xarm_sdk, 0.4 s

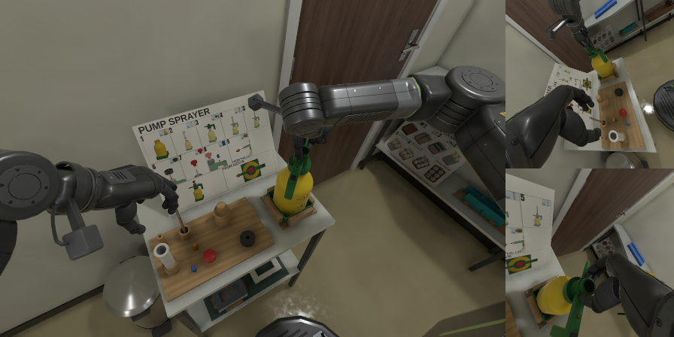R 484 -157 256, -5 -5 -100, 52 -85 1, 28, tips 14 25 124, 24 67 125, 6 69 125, -10 43 56, -22 42 51. L 437 222 300, 0 0 -100, -35 94 0, 44, tips 15 -17 124, 24 -76 125, 6 -76 125, -10 -40 66, -22 -39 59. Base. Camera 165 182 703, 55 -33 -76, -48 -88 3
right.set_servo_cartesian([484.3, -156.9, 255.9, 179.2, 4.2, 31.5])
right.set_gripper_position(249)
right.move_thumb(14.2, 24.8, 124.0)
right.move_index(23.8, 67.1, 125.2)
right.move_middle(5.8, 68.7, 124.5)
right.move_ring(-10.0, 43.0, 55.9)
right.move_little(-21.8, 41.5, 51.1)
left.set_servo_cartesian([437.3, 222.4, 300.4, -179.8, 0.0, -159.3])
left.set_gripper_position(389)
left.move_thumb(14.9, -17.5, 124.4)
left.move_index(23.9, -76.4, 125.4)
left.move_middle(6.3, -76.5, 125.2)
left.move_ring(-9.9, -40.2, 66.4)
left.move_little(-21.7, -39.0, 59.4)
base.move(0.0, 0.0, 0.0)

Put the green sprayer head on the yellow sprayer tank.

right.set_servo_cartesian([485.7, -158.5, 252.7, 178.8, 4.5, -15.5])
right.set_gripper_position(119)
right.move_thumb(17.4, 45.4, 118.1)
right.move_index(22.1, 57.9, 122.5)
right.move_middle(5.6, 58.9, 121.8)
right.move_ring(-10.1, 43.2, 55.7)
right.move_little(-21.4, 41.5, 51.1)
left.set_servo_cartesian([437.9, 223.2, 300.3, -179.8, -0.1, -159.3])
left.set_gripper_position(388)
left.move_thumb(14.8, -17.8, 124.4)
left.move_index(23.9, -76.6, 125.4)
left.move_ring(-9.9, -40.2, 66.6)
left.move_little(-21.4, -38.9, 59.1)
base.move(-0.1, 0.0, 0.0)
